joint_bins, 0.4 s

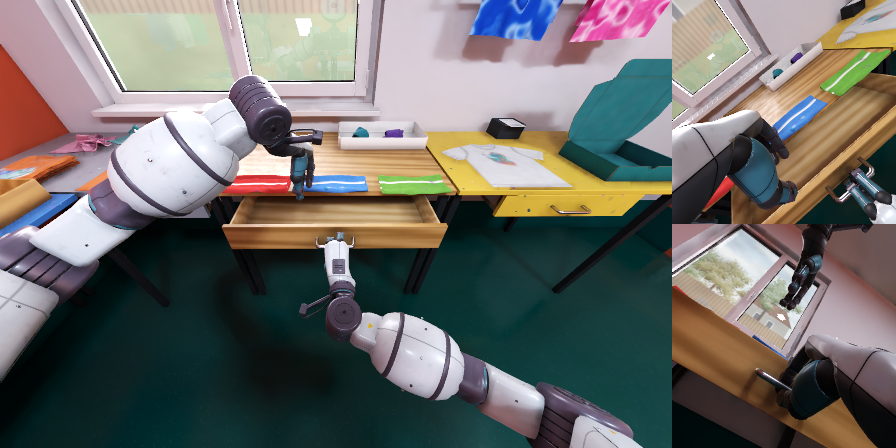R joints 64 29 -65 110 -57 -67 87, 758 4 678, 84 0 -54, 54 -1 84, 0, tips 22 52 151, 30 65 153, 6 64 152. L joints 103 37 -55 110 49 -91 48, 793 91 882, -1 1 -100, -99 17 1, 40, tips 22 -28 153, 30 -88 155, 6 -88 154. Torso joints 265. Base. Head 0 42. Camera 267 0 1220, 74 0 -67, 0 -100 0

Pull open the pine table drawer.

118 130 127 140 121 122 124 0 128 128 128 128 128 128 128 128 128 128 128 128 128 128 128 128 86 128 128 128 128 128 128 128 128 128 128 128 128 128 128 128
